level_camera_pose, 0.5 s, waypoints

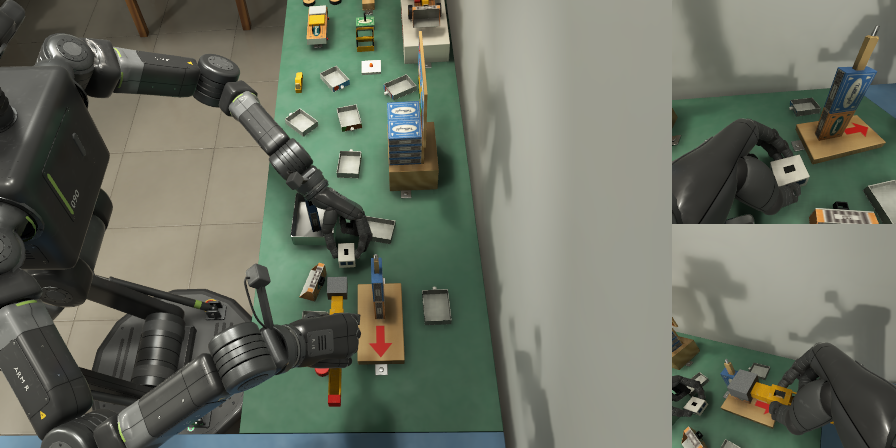R -82 879 452, 1 81 59, 100 0 -2, 8, tips 16 30 124, 15 61 125, 6 45 62, -10 43 56, -22 42 51. L -80 1094 719, 0 76 -66, -100 0 1, 29, tips 15 -23 124, 24 -68 125, 7 -67 125, -10 -40 61, -21 -39 56. Base. Camera 1143, -8 81 58, 100 9 0
R480720363501581559600500498008t500500500i500500500m500500500r500500500l500500500 L480773430500576434400500501029t500500500i500500500m500500500r500500500l500500500 B500500500

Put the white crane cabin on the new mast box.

R480720363501581559600500498000t500514496i502486495 L482743427499576435400500502014t500487497i499505499m500508497r500500497l500499496
